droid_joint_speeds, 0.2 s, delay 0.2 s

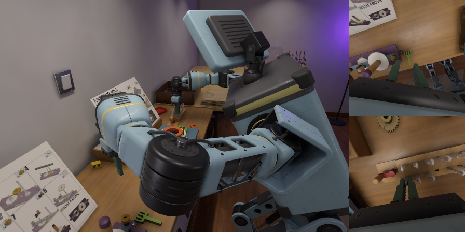R joints 113 62 -86 80 -93 87 17, 554 -466 67, 0 0 -100, 1 -100 0, 8. L joints 150 57 -110 107 -73 91 17, 484 310 211, -1 -1 -100, -49 -87 1, 34. Torso joints 364. Base. Camera 168 761 620, 29 -86 -41, -95 -30 -4

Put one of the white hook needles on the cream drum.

[0.01, 0.00, 0.01, 0.00, 0.00, 0.02, 0.00, 0.95, 0.00, 0.00, 0.00, 0.00, 0.00, 0.00, 0.00, 0.69, 0.000, 0.000, 0.000, 0.00]
